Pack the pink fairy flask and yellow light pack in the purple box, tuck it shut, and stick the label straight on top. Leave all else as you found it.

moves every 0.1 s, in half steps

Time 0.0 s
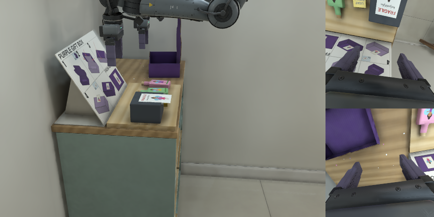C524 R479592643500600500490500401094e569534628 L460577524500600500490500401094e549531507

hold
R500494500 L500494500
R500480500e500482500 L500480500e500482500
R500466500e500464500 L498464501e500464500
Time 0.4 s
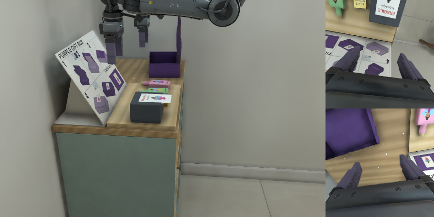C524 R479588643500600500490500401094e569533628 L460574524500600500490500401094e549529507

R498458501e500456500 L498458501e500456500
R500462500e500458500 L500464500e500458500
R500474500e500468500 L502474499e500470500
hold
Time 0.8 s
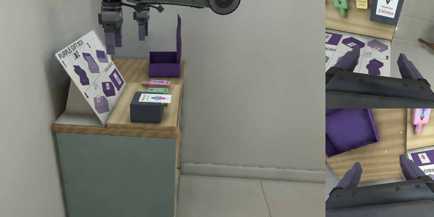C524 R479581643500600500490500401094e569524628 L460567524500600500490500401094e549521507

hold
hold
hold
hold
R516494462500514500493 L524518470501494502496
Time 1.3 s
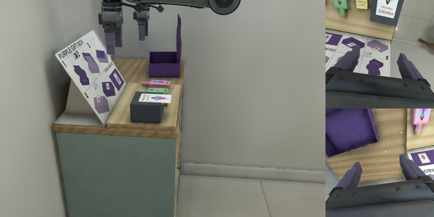C524 R479582643500600500490500401094e569524628 L460567524500600500490500401094e549521507

R531490422500526500486 L551536439501488502492
R540494404499530498500 L566546422499486502500
R536490410500532500480 L560540428499486502488
R532488411500532500500 L558540430499488502500
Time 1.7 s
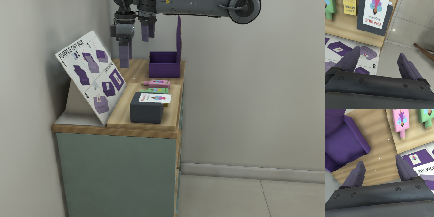C524 R487579625499600500468500405074e577527624 L473575510498600500500500400086e564527501

R536490410499530498493 L562542427499488502492
R536488410500530500500 L562542427501486502500
R536490412500532500493 L558540428501486504496
R534490412500530500500 L558540430499486504500
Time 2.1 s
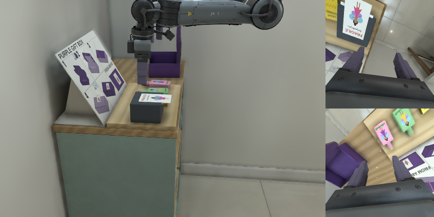C524 R495577605500600501446500416060e583529623 L487585493496600500510500401074e579530499

R534488411500530500494 L560540430499486502496
R534488411498532499500 L560542428499486502500
R532488411498530499492 L560542428499486502496
R534490411500530500500 L560540428499488502500
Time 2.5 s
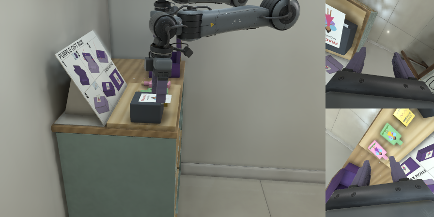C524 R503574584500600500428500431046e583529622 L500594478494600499521500402066e591531501

R536490410500530500494 L560540428499488502496
R534488411500530500500 L560540430499486502500
R534488411500532500493 L556538435499488502500
R534488412499532498500 L534522461499492502500
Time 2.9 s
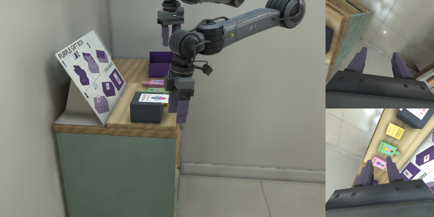C524 R511572564500600501413500451033e579528618 L514603462492600497530500405062e596530506

R532490417498528499500 L509506487
R517494451498516501500 L498500499
R506498486
R501500502500500500500
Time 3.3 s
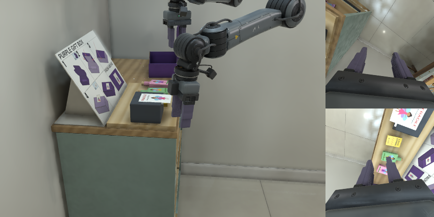C524 R515570553500600500407500463033e577527614 L515604461491600497531500405062e597530506

R500500500
hold
hold
hold
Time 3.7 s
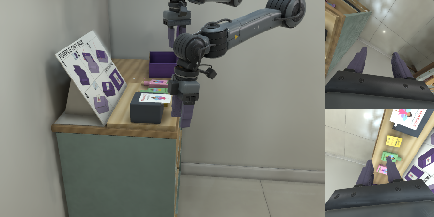C524 R515570553500600500407500463033e577527614 L515604461491600497531500405062e597530506

R500500500500504500500
R500500500500508500500e488496502
R500500500500508500500e484494503
hold
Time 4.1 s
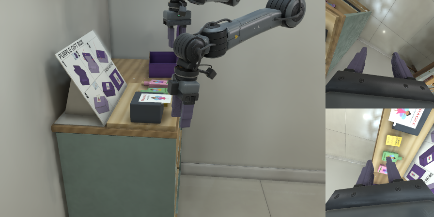C524 R515570553500600500406500467033e575526614 L515604461491600497531500405062e597530506

hold
hold
B501494495
B502482485
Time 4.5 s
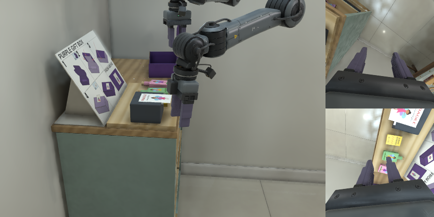C524 R515570555500600500405500468033e575526615 L514603462491600497530499405062e596530507

B503468473
B504456463
B505448456
B505443452
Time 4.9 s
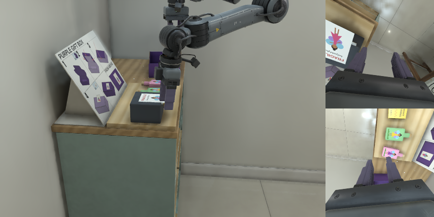C524 R516570587500600500402500480033e581526636 L503604495491600498519500402062e591530527

B504441451
B504442452
B504448456
R499500498 B504456462
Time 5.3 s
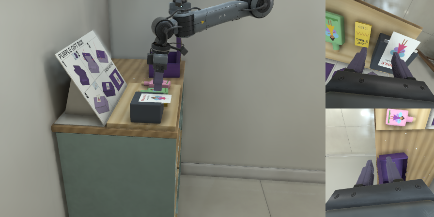C524 R522570625500600500400500494033e594526664 L497604536491600499504500400062e588530554

B503467472
B502480483
hold
hold
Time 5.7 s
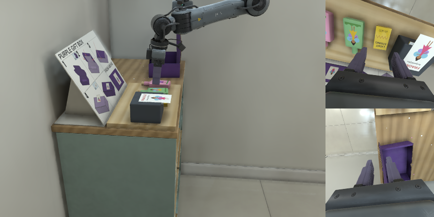C524 R525570636500600500400500499033e601526675 L496604548491600500500500400062e588530565

hold
hold
hold
hold
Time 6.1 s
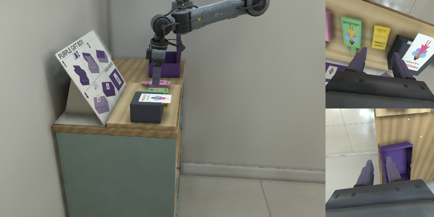C524 R525570635500600500400500498033e600526674 L496604547491600500500500400062e587530565

R500504500 L500504500500500500497
R501526504 L503530500500500500497
R500546507 L506556501
R501534504 L507568500
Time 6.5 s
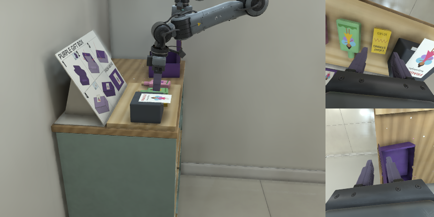C524 R525577636500600500400500499033e603527672 L496612547491600500500500400059e586530565

R500512500 L506564501
L503538500
hold
hold
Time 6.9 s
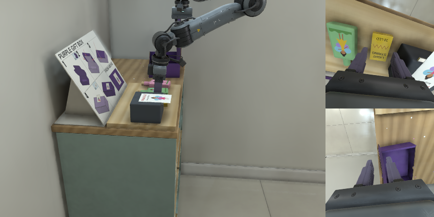C524 R525577636500600500400500499033e603527671 L497619547491600500500500400059e584530564

hold
R499500533500500500497 L501518502
R499502564500500500495 L500534500
R499506576 L500538503
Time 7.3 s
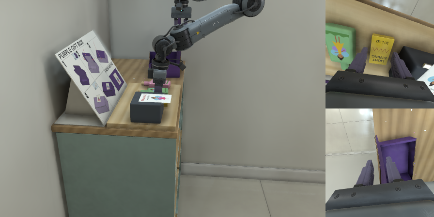C524 R525578645500600500400500499033e605527673 L497624548491600500500500400059e583530564

R500506566 L500532500
R500502539 L502518499
hold
R500500500
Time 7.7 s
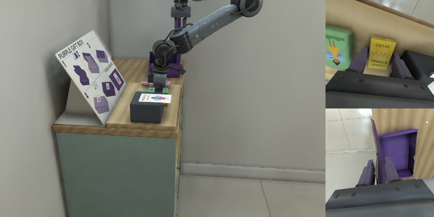C524 R525578652500600500400500498028e607528676 L497627547491600500500500400059e581530563

R500500500500500500472 L500500500500498500460
L500500500500498500460
L498500501500500500460
hold
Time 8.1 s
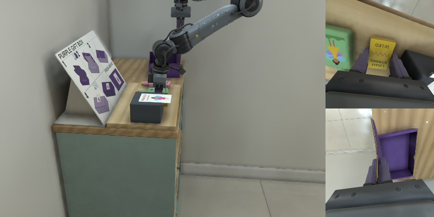C524 R525578652500600500400500498006e607528676 L497627548491600500501500400049e581530563

L500500500500500500460
L500500500500500500490
L500500500500500500490
L500500500500500500490
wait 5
R509498506500484500500
R516498513500468500500
